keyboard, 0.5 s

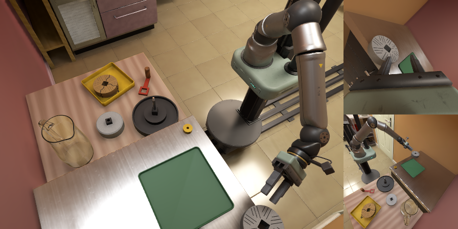R 283 708 175, -64 31 -70, -61 -76 22, 53. Base. Camera 944, 0 84 54, 100 0 0

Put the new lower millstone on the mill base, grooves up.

> d16 f32 w8 i4 q9 j18
